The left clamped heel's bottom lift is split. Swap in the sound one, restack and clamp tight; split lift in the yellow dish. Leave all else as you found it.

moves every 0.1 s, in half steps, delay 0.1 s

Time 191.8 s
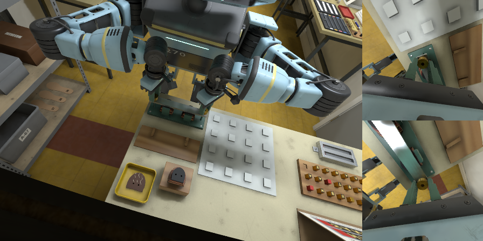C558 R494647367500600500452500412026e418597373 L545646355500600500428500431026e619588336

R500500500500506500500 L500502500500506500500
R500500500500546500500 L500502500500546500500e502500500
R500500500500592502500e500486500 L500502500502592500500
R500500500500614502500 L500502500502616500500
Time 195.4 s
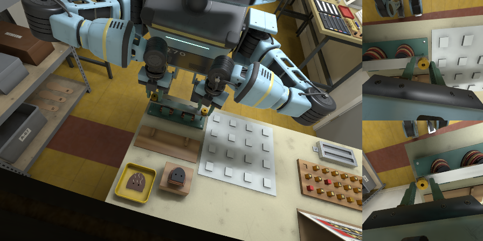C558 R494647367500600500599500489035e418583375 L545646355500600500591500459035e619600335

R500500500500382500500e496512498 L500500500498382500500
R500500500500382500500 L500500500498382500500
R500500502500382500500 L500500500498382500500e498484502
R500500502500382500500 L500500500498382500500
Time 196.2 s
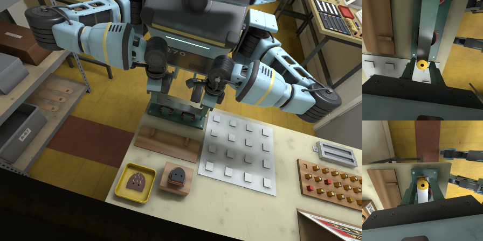C558 R494647367500600500490500599035e418590374 L545646355500600500521500598035e619595335

R500498498500382500500 L500498500498382500500e500484502
R500502500500382498500 L500500500498382500500
R500502500500382500500 L500500500498382500500
R500502500500382500500e502510498 L500500500498382500500e502492500
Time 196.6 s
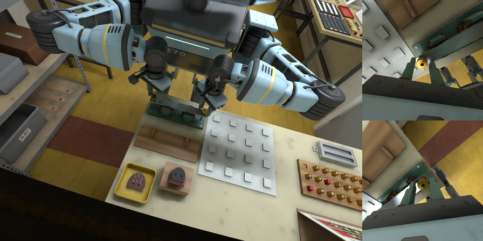C558 R494647367500600500416500555035e417593374 L545646355500600500437500578035e619592335

R502500500502382500500 L500500500498382502500
R500498500502380500500 L500500500498380502500e500486504
R500498500500382500500 L500500500498382500500
R500500500500382500500e502508498 L500500500498382500500
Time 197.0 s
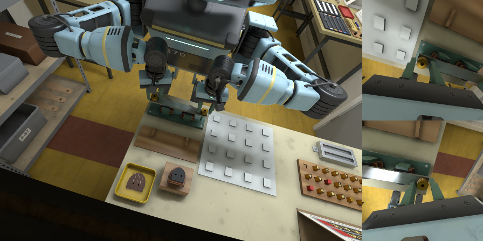C558 R494647367500600500405500469035e418595373 L545646355500600500400500499035e620590336

R500502500500386500500 L500500500498386500500
R500500500500426500500 L500500500500426500500
L500500500500472500500
R500500500500496500500
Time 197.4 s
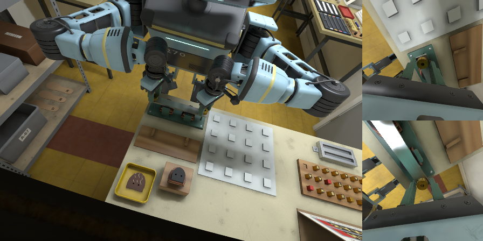C558 R494647367500600500453500412035e418598373 L545646355500600500428500431035e619589336

hold
R500500500500500500481 L500500500500502500481
hold
hold
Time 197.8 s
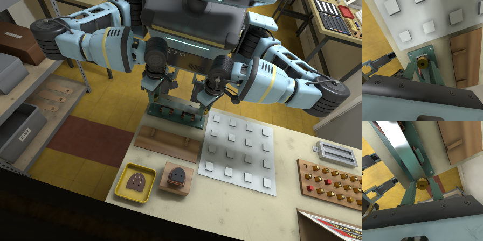C558 R494647367500600500454500411028e418598373 L545646355500600500429500429026e619589336

hold
R500500500500506500500 L500500500500504500500
R500500500500546500500e498492502 L500500500500544500500e502500502
R500500500500592500500 L500500500502592500500
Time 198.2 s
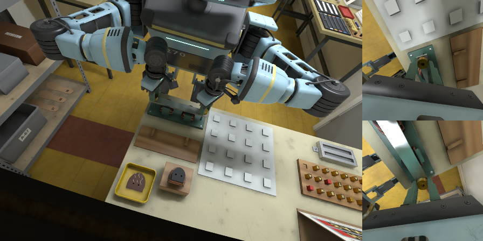C558 R494647367500600500453500412025e418598373 L545646355500600500428500430025e619589336

R500500500500614500500 L500500500502614500500
R500500498500618500500e498486502 L498500500502618500500e500508498
R500500498500618500500 L498500500502618500500
R500500498500618500500 L498500500504618500500
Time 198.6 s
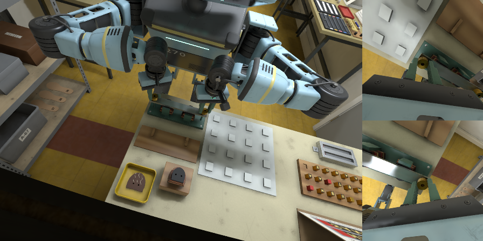C558 R494647367500600500405500470025e417595373 L545646355500600500400500500025e620591336

R500500498500618502500e498486502 L498500500504618500500e498510496
R500500498498620502500 L498500500502620500500
R500500498498620502500 L496500500502620500500
R500500498500618500500e498484502 L496500500502618500500e496506498
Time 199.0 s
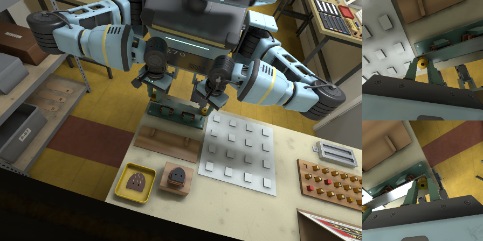C558 R494647367500600500417500555025e417593374 L545646355500600500438500578025e620593335

R500500498500618500500 L496500500502618500500
R500500498500620502500 L496500500504620502500
R500500498500618500500e502486502 L496500502504620500500
R500500498500618500500 L496500502504618500500
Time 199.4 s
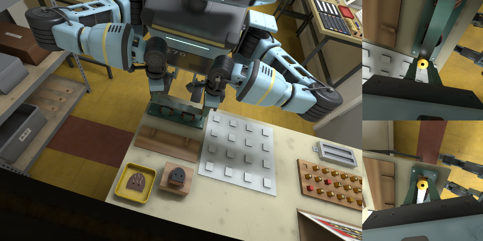C558 R494647367500600500491500600025e417590374 L545646354500600500522500598025e619595335

R500500498500620500500 L496500502504618500500e500508498
R500500498498618502500 L496500502504618500500
R500500498500618502500e502478502 L496502502504618500500
R500500498500618500500 L496502502504618500500
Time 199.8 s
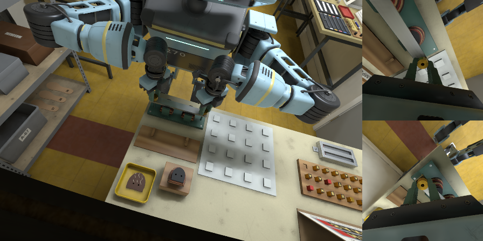C558 R494647367500600500572500570025e418587374 L545646354500600499590500545025e619598335

R500500498498618500500 L498502502504620500500e498504500
R500500498498618500500 L498502502504618498500
R500500498498618500500e506484502 L498502504504618498500
R500500498500618502500 L498502502502620500500
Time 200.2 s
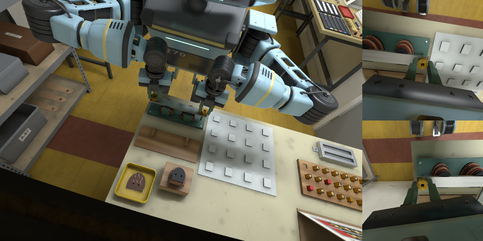C558 R494647367500600500599500488025e418584375 L545646354500600500591500459025e619599335

R500500498500618502500e502476504 L498502502502618500500
R500500498498614502510 L498502502504612500510
R500500498500574502500 L498500502504574500500
R498500498500528500500 L498500502502528500500
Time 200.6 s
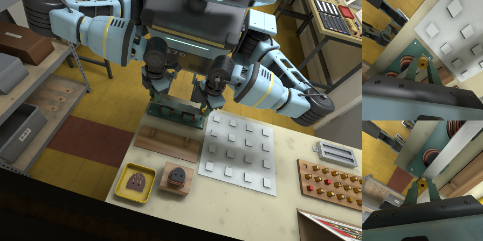C558 R494647367500600500554500416028e419580376 L545647355500600500526500403031e619602334

L500500500500506500500
R500500502500494500500 L500500500500494500500
R502500500500454500500 L500500500500454500500e500488502
R500500500500408500500 L500500500498410500500
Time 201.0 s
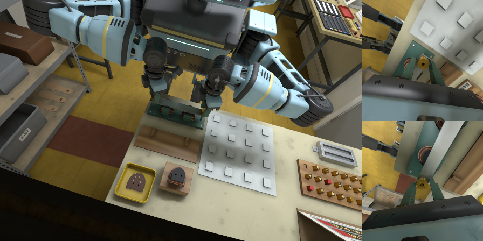C558 R494647367500600500544500410035e419579376 L545646355500600500515500401035e618602334

R500500500500386500500 L500500500498388500500
R500502500500382500500 L500502500498382500500
R500500500500382500500e498514498 L500500500498380500500e504490500
R500500500500382500500 L500500500498380500500
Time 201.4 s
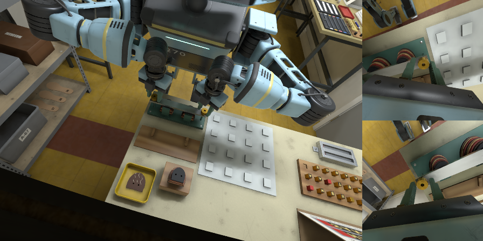C558 R494647367500600500594500467035e418583375 L545647355500600500580500439035e619600335

R500498500500382500500 L502500500498382500500
R500500500500382500500e500512498 L500500500498382500500e500486502
R500502500500382500500 L500500500498382500500
R500500500500382500500 L500498500498382500500
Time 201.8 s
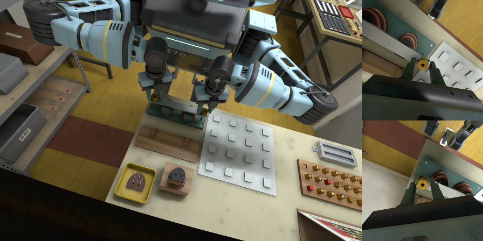C558 R494647367500600500585500553035e418586374 L545647355500600500597500525035e619598335

R500500500500380500500e500514498 L500500500498382500500
R500500500500382500500 L500500500498382500500e500490500
R500500500502382500500e498512500 L500500500498382500500
R500500500502380500500 L500500500498380500500
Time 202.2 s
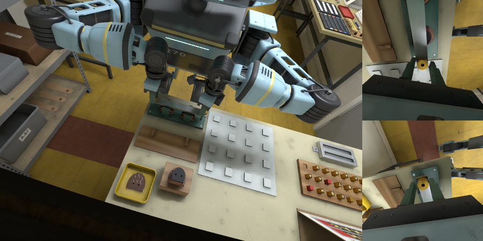C558 R494647367500600500512501599035e418589374 L545647355500600500542500591035e619596335

R500500500500382498500 L500500500498380500500
R500502502500382498500e498512500 L500502500500382500500e504488502
R500500500500382500500 L500500500498382500500
R500500500500382500500 L500498500498382500500
